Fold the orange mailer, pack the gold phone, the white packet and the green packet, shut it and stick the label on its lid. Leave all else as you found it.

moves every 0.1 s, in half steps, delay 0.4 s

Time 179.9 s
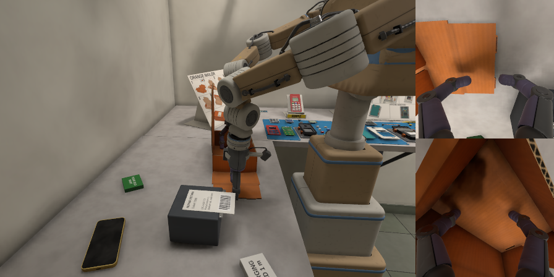C521 R521596462491599490568499427086t500449645i500551646e552501510 L516597393495599511497510401043t500531630i500470630e546500347

R500514492 L503494519533502500500t500497501
L503492517531502500500t500494501
L503490515529502499500t500492501
L503490515520500500500t500490500e510498479
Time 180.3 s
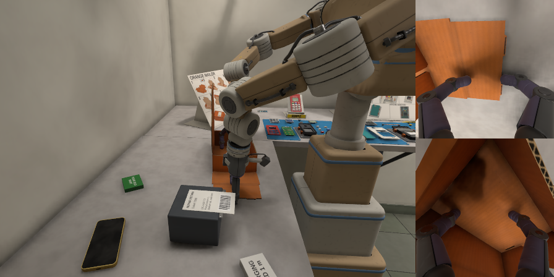C521 R521596462491599490568499427086t500448645i500551646e552501509 L516599396495598521496521402047t500535630i500470630e547503346

L503492515513500498500t500488499
L503492515t500487498
L504490513t500487498
L504488513t500488497
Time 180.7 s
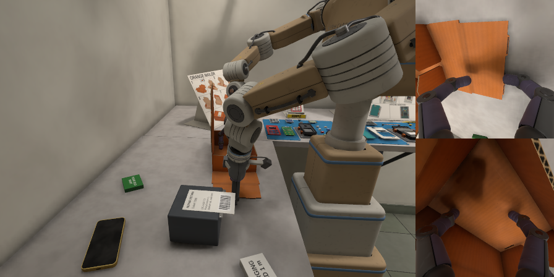C521 R520596461491599490568499427087t500446645i500551646e552501508 L516597397496593537496537407050t500537631i500470630e552504338

L504488511t500489497
L504486511
R508514501 L502486513t500492497
L502486513
